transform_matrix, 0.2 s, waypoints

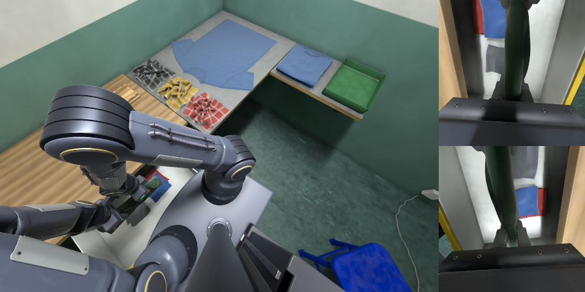R 329 65 848, 5 -1 -100, 100 -9 5, 17. L 335 187 847, 4 -1 -100, -99 9 -4, 21. Base. Head -55 66. Camera 6 -48 1533, 23 -33 -91, -82 -57 0
right matrix: 0.088 0.995 0.045 0.329 0.996 -0.088 -0.009 0.065 -0.005 0.046 -0.999 0.848; gripper: 0.017
left matrix: -0.092 -0.995 0.043 0.335 -0.996 0.092 -0.005 0.187 0.001 -0.044 -0.999 0.847; gripper: 0.021
base: 0.000 0.000 0.000
head: -0.959 1.151

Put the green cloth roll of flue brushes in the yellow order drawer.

right matrix: 0.091 0.996 0.000 0.304 0.996 -0.091 -0.002 0.067 -0.002 0.000 -1.000 0.803; gripper: 0.011
left matrix: -0.095 -0.995 -0.005 0.310 -0.995 0.095 -0.005 0.189 0.006 0.005 -1.000 0.803; gripper: 0.015
head: -0.957 1.152
